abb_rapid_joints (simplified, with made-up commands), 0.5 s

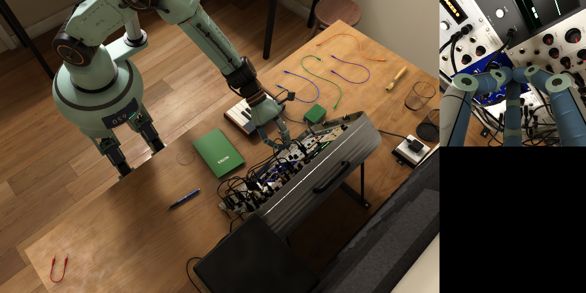R joints -34 37 102 64 -34 18, 613 280 226, 82 -1 -57, 27 -87 41, 2, tips 0 -8 146, 7 4 146, -8 5 146. Torso joints 292. Base. Camera 880 -187 1099, -39 31 -87, 66 75 -3
MoveAbsJ [-33.6,37.0,101.9,64.4,-33.7,18.2], v10, fine, tool0;
g_MoveTo 1.6;
Set_thumb [0.0,-8.5,146.0];
Set_index [7.3,4.2,145.7];
Set_middle [-8.1,5.2,145.6];
Set_torso [291.7];
Set_base [0.0,0.0,0.0];

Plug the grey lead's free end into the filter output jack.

MoveAbsJ [-31.7,39.4,97.3,65.0,-31.4,19.7], v60, fine, tool0;
g_MoveTo 6.7;
Set_thumb [0.0,7.4,136.2];
Set_index [-11.7,-7.7,131.8];
Set_middle [11.0,-6.7,131.6];
Set_base [0.3,0.0,0.0];
